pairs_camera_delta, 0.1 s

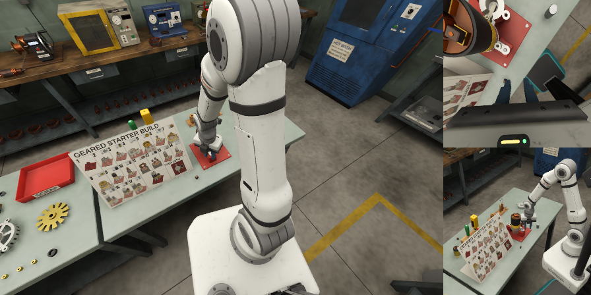R -54 37 748, 1 60 80, 92 31 -24, 27. Base. Head -15 53. Camera 782, 0 -60 -80

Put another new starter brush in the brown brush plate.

position x=-43 y=+42 z=+27 rotation rx=+0.0 ry=+3.8 rz=+6.0 | base forward=+0 left=+0 turn_left=+0.0 | head pan=+0.1 tilt=+0.0
